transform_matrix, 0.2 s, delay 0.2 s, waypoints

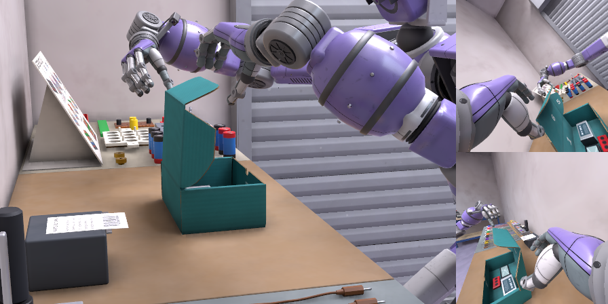R 589 -190 1045, -35 59 -73, 69 69 23, 61, tips 15 11 124, 21 89 125, 4 84 126, -13 85 122. L 529 148 1090, 24 -63 -74, -19 72 -67, 60, tips 15 -9 125, 21 -84 126, 4 -84 125, -12 -84 122. Base. Camera 767 1183 1197, -22 -95 -21, -97 23 -1
right matrix: -0.634 0.689 -0.350 0.589 0.423 0.688 0.589 -0.190 0.647 0.225 -0.728 1.045; gripper: 0.061; thumb: 0.015 0.011 0.124; index: 0.021 0.089 0.125; middle: 0.004 0.084 0.126; ring: -0.013 0.085 0.122
left matrix: -0.953 -0.186 0.237 0.529 -0.297 0.720 -0.627 0.148 -0.054 -0.668 -0.742 1.090; gripper: 0.060; thumb: 0.015 -0.009 0.125; index: 0.021 -0.084 0.126; middle: 0.004 -0.084 0.125; ring: -0.012 -0.084 0.122
base: 0.000 0.000 0.000

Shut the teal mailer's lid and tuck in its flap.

right matrix: -0.647 0.685 -0.334 0.597 0.422 0.687 0.591 -0.198 0.635 0.242 -0.734 1.035; gripper: 0.060; thumb: 0.015 0.010 0.124; index: 0.021 0.084 0.126; ring: -0.013 0.086 0.122
left matrix: -0.765 -0.618 -0.179 0.575 -0.413 0.685 -0.600 0.168 0.493 -0.385 -0.780 1.030; gripper: 0.061; thumb: 0.015 -0.008 0.125; index: 0.021 -0.083 0.126; middle: 0.004 -0.084 0.126; ring: -0.012 -0.085 0.122
